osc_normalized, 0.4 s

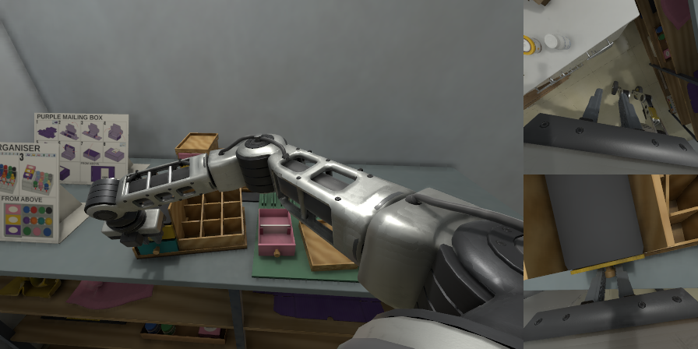R 582 -113 928, 31 -23 -92, -60 -80 0, 19. L 400 341 1158, 0 0 -100, 0 -100 0, 30. Base. Head -43 31. Camera 106 -61 1360, 63 -58 -52, -68 -73 0

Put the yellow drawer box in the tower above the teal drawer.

[-0.008, 0.010, 0.030, 0.000, 0.000, 0.000, 0.53, 0.000, 0.000, 0.000, 0.000, 0.000, 0.000, 0.45, 0.000, 0.000, 0.000, 0.000, 0.000]
